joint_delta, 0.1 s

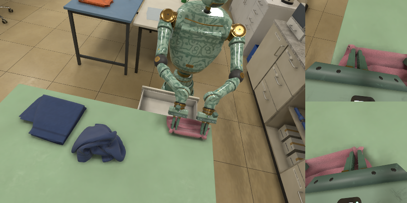R joints 61 1 -53 52 32 -72 65, 700 -63 844, 64 -2 -77, 0 -100 2, 11. L joints 63 12 -63 61 42 -70 69, 696 113 844, 64 1 -77, -1 -100 -2, 8. Torso joints 319. Base. Camera 1368 -222 1756, -68 0 -74, -15 98 14

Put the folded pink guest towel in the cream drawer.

R470534500603462468544494 L480531502588449474556496 B500500500
